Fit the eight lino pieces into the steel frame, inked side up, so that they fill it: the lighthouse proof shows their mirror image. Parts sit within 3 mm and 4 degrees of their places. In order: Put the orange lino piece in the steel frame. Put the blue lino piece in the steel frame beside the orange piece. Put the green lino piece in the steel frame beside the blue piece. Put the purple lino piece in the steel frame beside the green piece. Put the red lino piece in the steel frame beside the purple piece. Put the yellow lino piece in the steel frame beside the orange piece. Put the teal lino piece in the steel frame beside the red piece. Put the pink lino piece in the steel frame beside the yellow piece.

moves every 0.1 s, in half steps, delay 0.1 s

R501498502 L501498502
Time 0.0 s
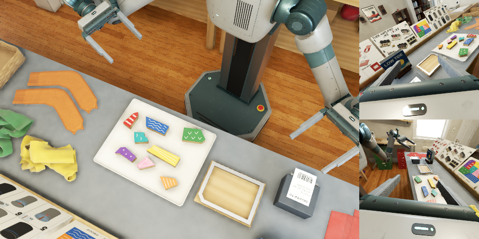C564 R448703424568535436431502428128e418746517 L590715327419533451455519587128e657768396

R501494502 L501494502
R501482502e499482498 L501482502e499482498
R502464504e500466500 L501464502e499466498
R502446504e499448498 L502444504e501448497
R502436504e497442497 L502436504e504440494
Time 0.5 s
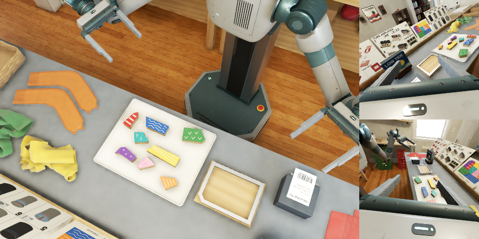C564 R448700424568535436431503428128e418743516 L590712327419533452455519587128e657765396

R501438502e496442495 L502436504e504440494
R501442502e498446496 L501442502e500446496
R501446502e499448498 L501446502e499448498
R501448502e501450497 L501448502e497450499
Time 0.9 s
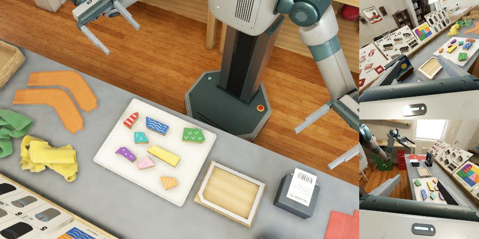C564 R448690424568535436431503428128e417733516 L590701327419533451455519587128e658755395

R501450502e502452499 L501450502e497452503
R502460504e506458504 L501460502e493458509
hold
hold
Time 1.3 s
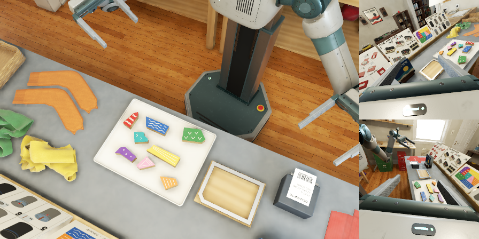C564 R448681424568535436431503428128e417725516 L590693327419533451455519587128e657746395

hold
hold
hold
hold
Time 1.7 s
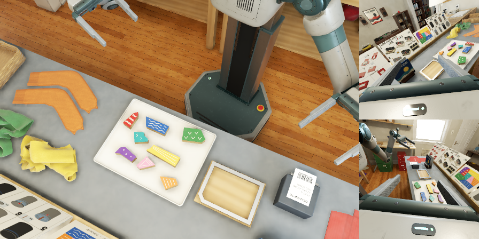C564 R448680424568535436431503428128e418723517 L590692327419533451455519587128e657745396

B500500501
B503500509
B509500524
B515500541
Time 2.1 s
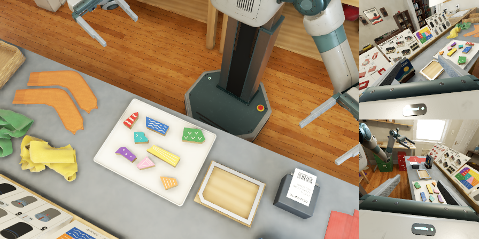C564 R448680423569535436431502427128e417723515 L591692327419533451455519587128e657745397

B520500555
L501500497 B523501565
B525501570
B525501569
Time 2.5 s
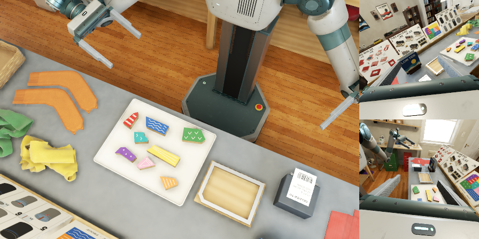C564 R455680400577535447443503418128e411723487 L610692326428533440442519579128e666745405

B522501563
B518501552
B513500537
B507500519
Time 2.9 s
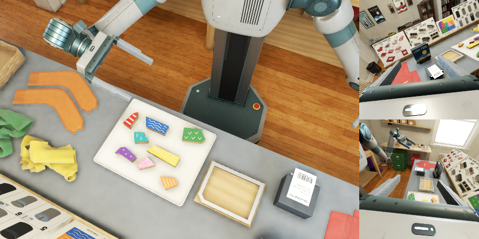C564 R469680373585535462458503409128e409723452 L634692329440533428429519568128e675745417

hold
hold
hold
hold
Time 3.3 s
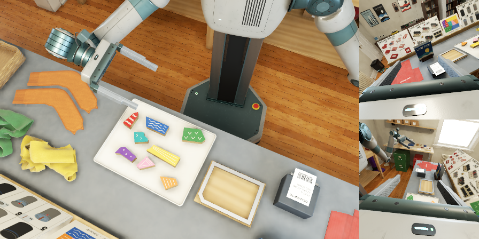C564 R472680370587535465461502408128e410723445 L639692330442533425427519565128e676745419

hold
hold
hold
hold
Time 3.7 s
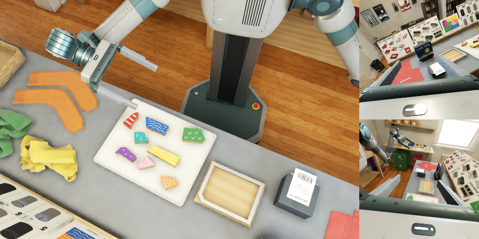C564 R472680369587535465461503408128e410723445 L639692330442533426427519565128e676745419

R504492488502506504460
R507492470506512508460
R512520442512524514460
R515558421515532517481
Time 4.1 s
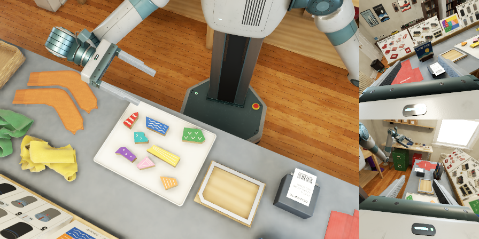C564 R472680367585537463459503409088e409722444 L639692330442533426427519565128e676745419

R517594409515540517500
R517614407513542518500e528534489
R517626411511542516500e538550495
R515632415508542514500e546558496
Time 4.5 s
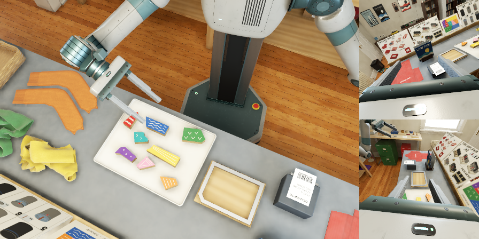C564 R475693352572549451441506420069e411722441 L639692330442533426427519565128e676745419

R515634419506540512500e554566502
R515636423504540510500e560570504
R513636427502538508500e566574508
R514638431500536506500e572578511
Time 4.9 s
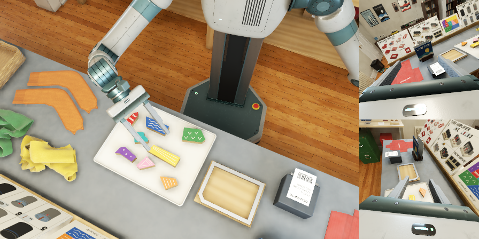C564 R478716338555557438423505436069e419733440 L639692330442533426427519565128e676745419

R512640436498534506500
R512640440496532504500
R510628452496526504500
R507610464496520502500
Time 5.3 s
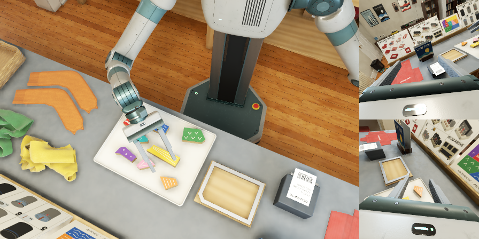C564 R480740325539558429412502453069e432745443 L639692330442533426427519565128e676745419

R503584478498514502500
R502562488498510502500
R500534496
hold
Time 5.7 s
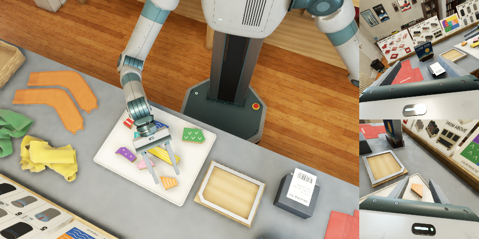C564 R481756320532557424408500461069e441753446 L639692330442533426427519565128e676745419

R498502502
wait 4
R498496504
hold
hold
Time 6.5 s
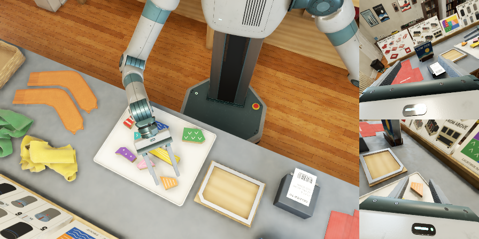C564 R481758320531557424407500462069e442754447 L639692330442533426427519565128e676745419

hold
R506516492
R513534484500500498500
R515546483
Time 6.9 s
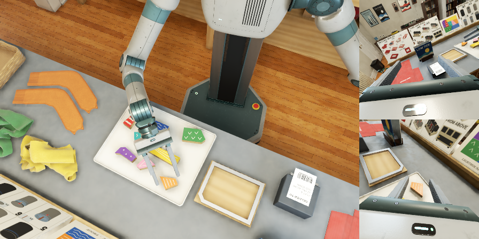C564 R481759319531557424407500462069e442754447 L639692330442533426427519565128e676745419

R508548492
R502540498
R500532502
R498520504
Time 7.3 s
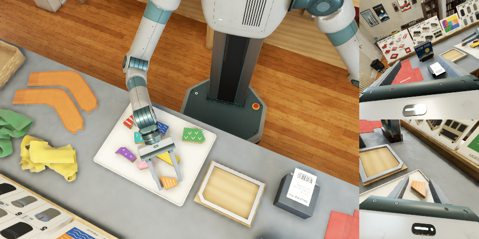C564 R483767317531557424407500462069e445756447 L639692330442533426427519565128e676745419

R498510502
hold
hold
hold
R500498502500500500473
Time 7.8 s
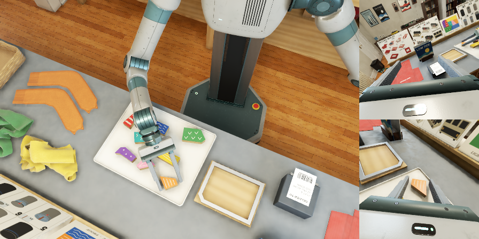C564 R483770317531557424407500462069e446756448 L639692330442533426427519565128e676745419

hold
hold
hold
R498492504
R498482504
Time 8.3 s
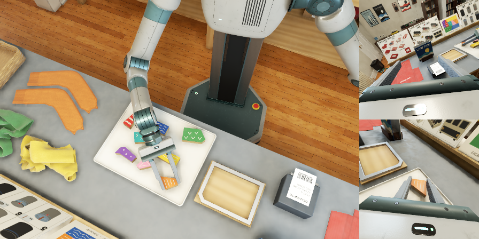C564 R483770317531557424407500462049e446756448 L639692330442533426427519565128e676745419

R498468502
R498454502
R498458502
R498472502
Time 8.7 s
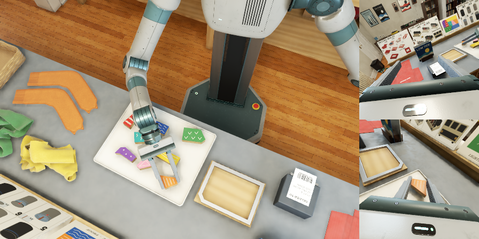C564 R483765317531557424407500462049e445755447 L639692330442533426427519565128e676745419

R500488502
hold
hold
R500474502502498498500
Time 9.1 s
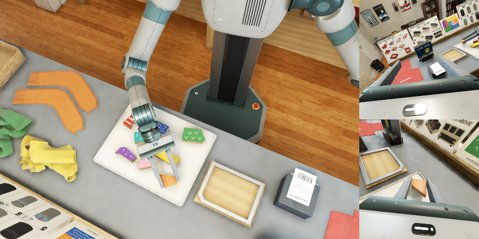C564 R483762317531557424407500462049e444755445 L639692330442533426427519565128e676745419

R502446502504496496500
R510410500508490490500
R524392497513480482500
R554388490517468475500e479440403
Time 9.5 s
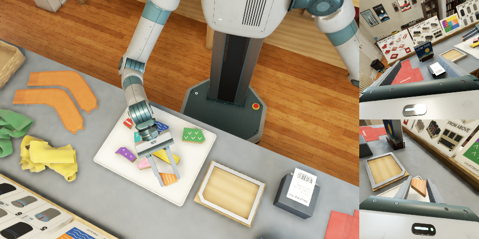C564 R484752317536558427409505459049e442752442 L639692330442533426427519565128e676745419

R584400485521456471500e498438388
R615436478519446469500e530452389
R633472475515444471500
R645508473505448480500
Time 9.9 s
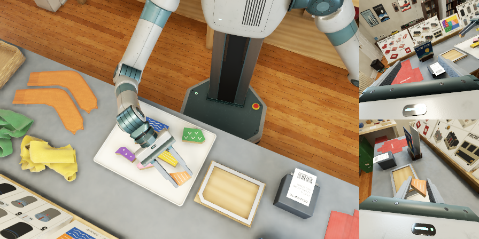C564 R499738314562558447425525439049e441742424 L639692330442533426427519565128e676745419

R649526473496456492500
R649540473486462502500
R647546473482468511500e590496443
R643552473477472517500e592498451
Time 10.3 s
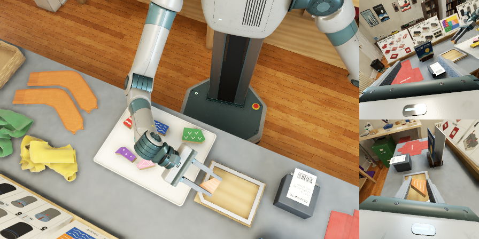C564 R525743308577553465446527420049e453739410 L639692330442533426427519565128e676745419

R639556473473476521500e591500459
R621554476471482519500e579502471
R599550480475486517500e567504482
R568544488480492511500
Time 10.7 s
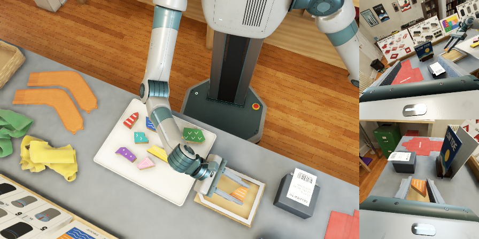C564 R549752303576557468456509411049e468739402 L639692330442533426427519565128e676745419

R540540493488496506500
R518526497494498504500
hold
hold
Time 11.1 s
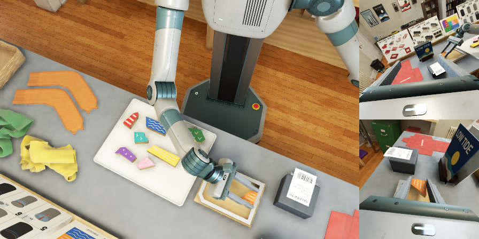C564 R556759302575558466459500409049e475740401 L639692330442533426427519565128e676745419

hold
hold
R498512504
R498526504498500498500
R498532504
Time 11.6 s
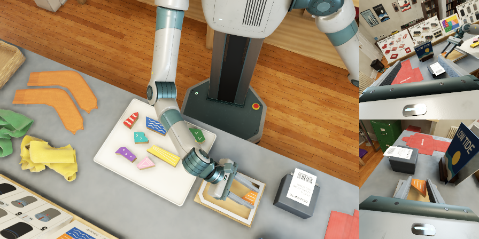C564 R557760302574558467459500409049e475740401 L639692330442533426427519565128e676745419

R498524504
R498516502
R500516504
R502516502
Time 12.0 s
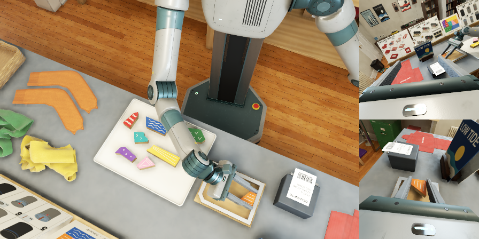C564 R556765302575557466459500409049e476742403 L639692330442533426427519565128e676745419

R504514500
R504508500
R502504500
hold
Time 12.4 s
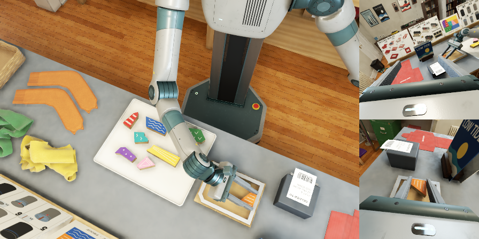C564 R557767302575557466459500409049e477742403 L639692330442533426427519565128e676745419

hold
hold
R500498502500500500515
R500498502500500500507
hold
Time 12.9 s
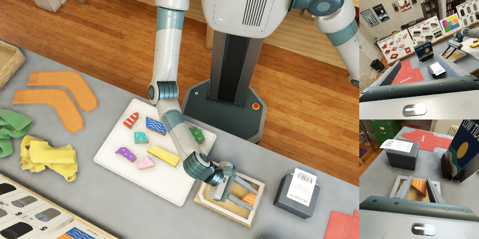C564 R557768301575557466459500409058e477742403 L639692330442533426427519565128e676745419

hold
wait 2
R498480502
R498464504
R492446508
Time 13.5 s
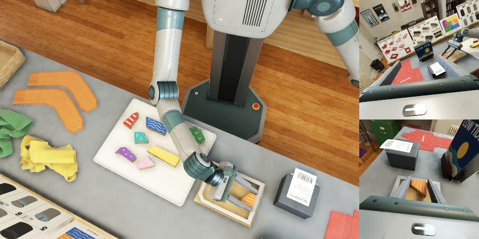C564 R557767301575557466459500409056e477742403 L639692330442533426427519565128e676745419

R481440517
R459432535500502502500e460500511
R438428554498502506505e441504524
R415432575498504510500e423508539
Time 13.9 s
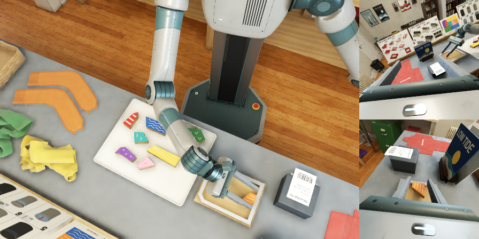C564 R555758304574557466458500409056e473741403 L639692330442533426427519565128e676745419

R401438588497504514496
R391448594495506518500
R389458598493508520500
R387466600493510524500e404498563
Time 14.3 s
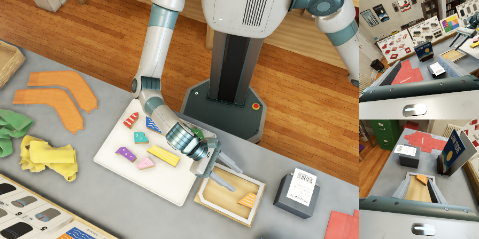C564 R539747317568562462455494411058e457742411 L639692330442533426427519565128e676745419

R386472602493510524500e406496569
R384480602493510524500e407492577
R382486602493508520500e405488589
R382494602494504512500
